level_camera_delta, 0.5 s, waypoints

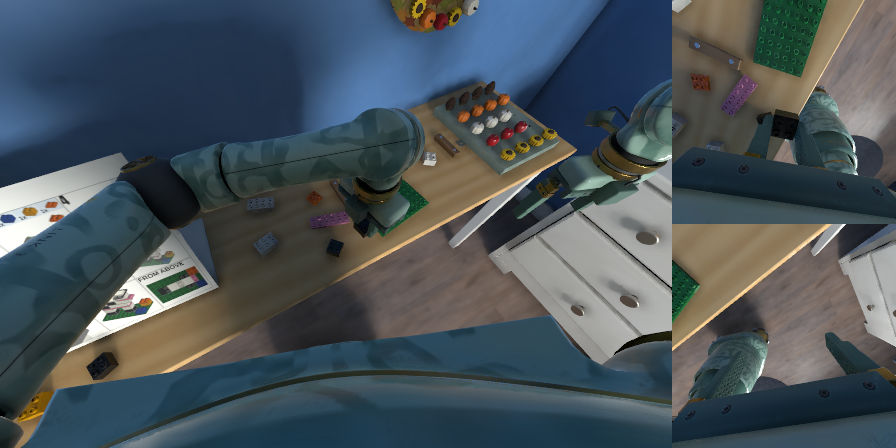R 407 392 245, 0 100 0, 99 0 13, 110. L 56 417 224, -1 100 2, 65 2 -76, 31. Base. Camera 531, 0 88 47, 100 0 0

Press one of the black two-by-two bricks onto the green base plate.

R499500500500500500500 L499500500500500500470 B508457477
